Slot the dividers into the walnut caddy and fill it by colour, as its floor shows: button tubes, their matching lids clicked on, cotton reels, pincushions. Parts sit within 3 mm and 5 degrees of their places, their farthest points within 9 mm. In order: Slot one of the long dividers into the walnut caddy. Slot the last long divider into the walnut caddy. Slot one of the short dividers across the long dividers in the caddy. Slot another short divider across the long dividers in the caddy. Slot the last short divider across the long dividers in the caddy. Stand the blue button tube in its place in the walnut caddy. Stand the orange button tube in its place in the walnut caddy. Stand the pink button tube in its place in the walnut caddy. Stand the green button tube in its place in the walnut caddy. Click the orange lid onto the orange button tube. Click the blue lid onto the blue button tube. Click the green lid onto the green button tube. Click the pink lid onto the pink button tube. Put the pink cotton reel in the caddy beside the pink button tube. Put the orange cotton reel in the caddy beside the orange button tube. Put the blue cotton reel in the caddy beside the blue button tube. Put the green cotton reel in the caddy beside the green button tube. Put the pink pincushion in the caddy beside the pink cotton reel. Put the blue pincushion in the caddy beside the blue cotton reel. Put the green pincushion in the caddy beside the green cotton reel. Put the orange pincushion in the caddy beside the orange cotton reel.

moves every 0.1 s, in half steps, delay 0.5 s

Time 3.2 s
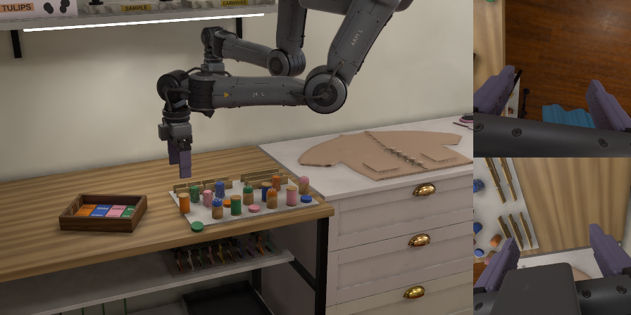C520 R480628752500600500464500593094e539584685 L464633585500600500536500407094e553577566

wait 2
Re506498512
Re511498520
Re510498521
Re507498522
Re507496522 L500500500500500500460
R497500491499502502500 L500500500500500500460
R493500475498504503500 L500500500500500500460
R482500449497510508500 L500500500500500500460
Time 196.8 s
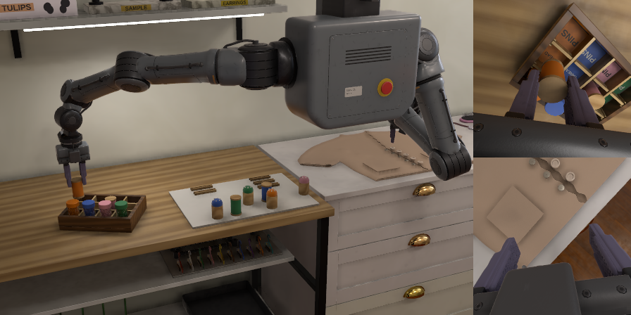C520 R654669738514588546596500471094e655649637 L372675663500600500592500540035e432577627

L500518500500500500510
hold
L498502499
L497500501
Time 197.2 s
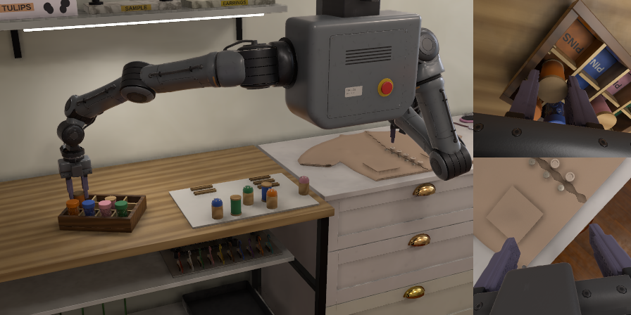C520 R654669738514588546596500471094e655649637 L372686663500600500592500540035e434585631

hold
hold
hold
hold
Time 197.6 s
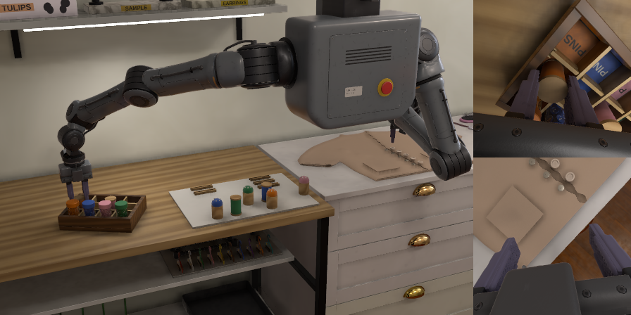C520 R654669738514588546596500471094e655649637 L372689663500600500592500540035e436589633

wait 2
L500486500
L500468500
L502442501
L509426501500500500505
L534436504500498500500
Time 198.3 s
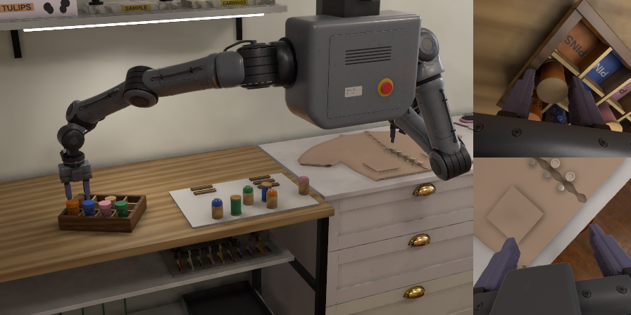C520 R654669738514588546596500471094e655650637 L372689663500600500592500540045e436589634

L564462510
L590484514499498497500
L606498520499496497500
L610502520500496500500
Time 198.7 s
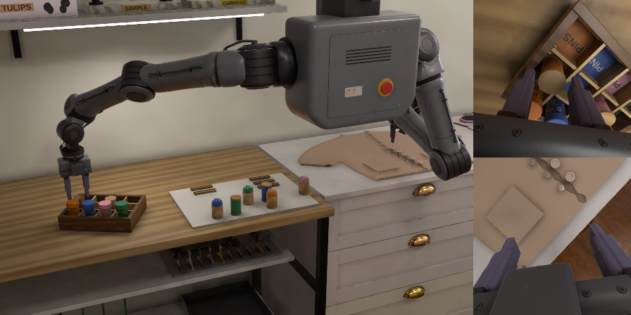C520 R654669738514588546596500471094e655650637 L372682663500600500592500540045e434583630

L611504519500496500500
L611504519501494498500e500494476
L610504520501494498500
L607504521499494497500
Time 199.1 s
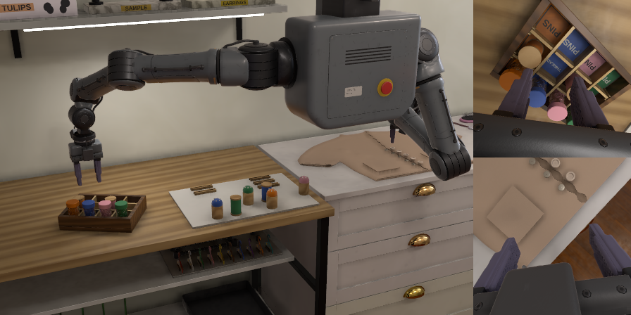C520 R654669738514588546596500471094e655650637 L385673665500600500591500541050e430573614

L608506519499494497500
L608504519500494500500
L608504519500494500500
L608504519499494497500e500500539
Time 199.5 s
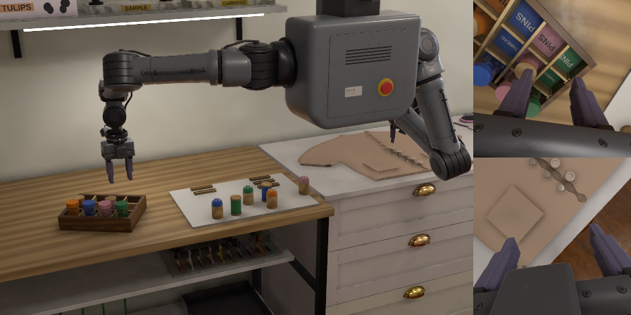C520 R654669738514588546596500471094e655649637 L409673669499600500589501545050e429572606

L608504519499494497500e503500546
L608502519500494500500e504504551
L608502519500494500500e507504561
L607504518500494500500
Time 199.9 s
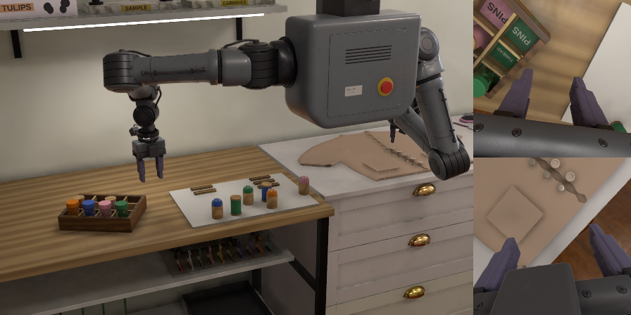C520 R654669738514588546596500470094e654649637 L433674673499600500587501549050e429573607

L608504519500494500500
L608504519498494499500
L608502519499494497500
L608502519501494498500e539512591
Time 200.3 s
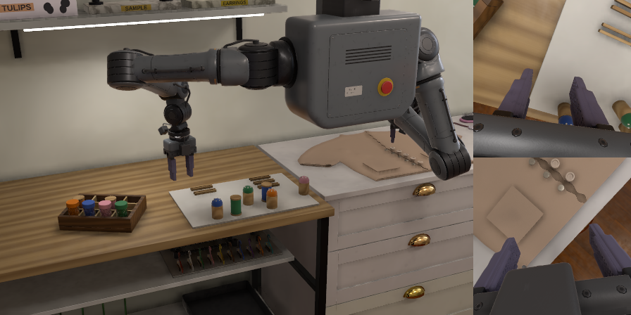C520 R654669738514588546596500470094e655649637 L457675677500600500585500553050e430574617

L608504519500494500500e548510596
L608504519500494500500e560504600
L606502520e568494598
L595504517500496500500e568502584
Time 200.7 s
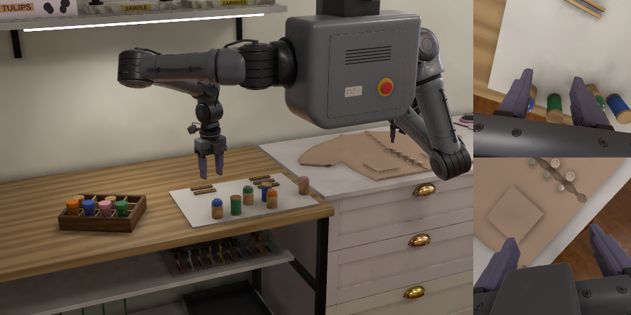C520 R654669738514588546596500471094e655649637 L481675680500600500582501557050e434576634

L580508514e560514564
L552516509e540518537
L522524503e519518515
L506516499500498500500e505512503
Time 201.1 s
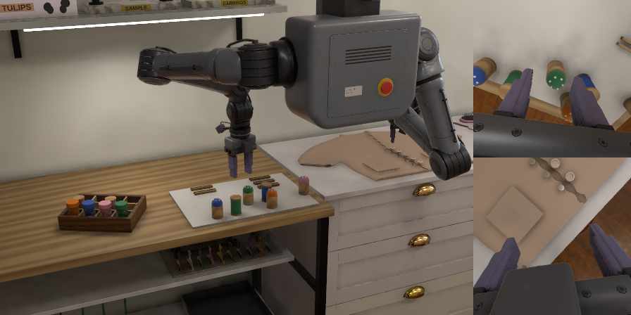C520 R654668738515588546596500470094e655649637 L506676684500600500580500560050e445579655

L500506500e500504500
Le500500500
hold
hold
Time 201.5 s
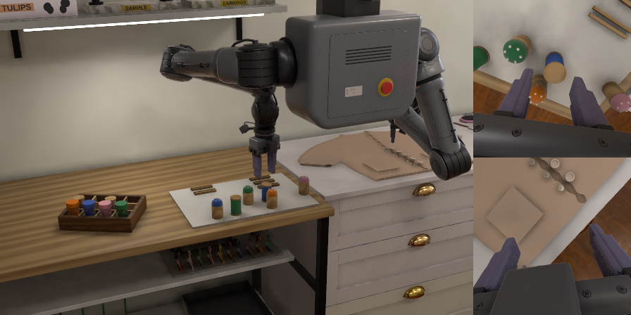C520 R654669738515588546596500470094e655649637 L523678687500600500579500562050e458580669

hold
L500510500
L498522499
L499534497
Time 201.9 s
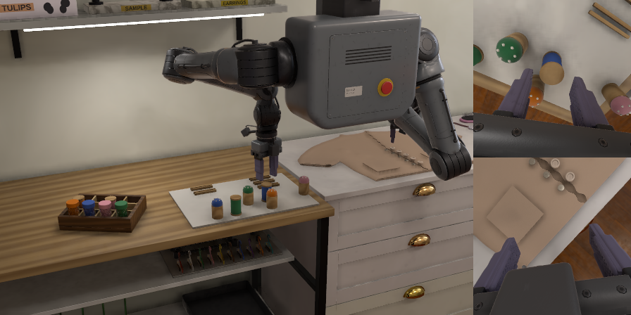C520 R654669738514588546596500471094e655649637 L524681687500600500578500563050e459582670

L501542498
L500536500
L500524500
L502512501501500498500
L500504500
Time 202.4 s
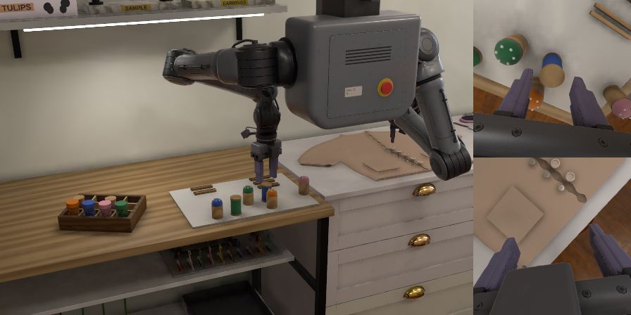C520 R654669738514588546596500471094e655649637 L523683687500600500578501563050e460584670

hold
L500500500500500500482
hold
hold
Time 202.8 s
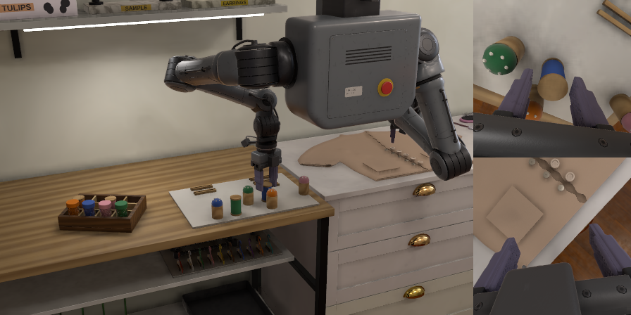C520 R654669738514588546596500471094e656649637 L523690687500600500578500563050e460588669

hold
hold
hold
hold
hold
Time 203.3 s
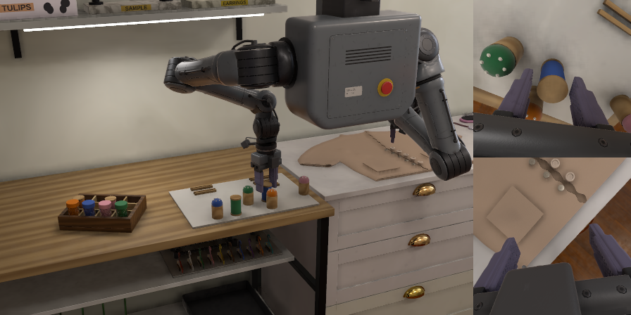C520 R654669738514588546596500471094e655649637 L524691687500600500578500563050e460589669

L500500500500500500496
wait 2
L500486500
L500468500
L493440500
L482420497e480438494
L455422491e466414479
